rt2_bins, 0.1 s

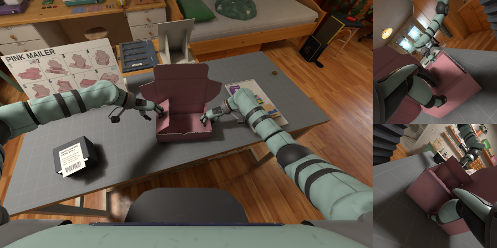R 478 -101 14, -1 17 -99, -7 98 17, 4, tips 13 35 103, 18 51 105, 3 52 104. L 454 136 104, 4 -21 -98, -17 96 -21, 30, tips 13 -16 104, 18 -58 104, 3 -60 105. Base. Head 0 55. Camera 79 2 626, 55 0 -84, 0 -100 0

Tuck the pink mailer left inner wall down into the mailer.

0 128 128 128 128 128 128 255 128 128 128 128 128 128 128 128 128 129 125 122 127 128 123 145 128 128 128 128 127 128 128 128 128 128 128 128 128 128
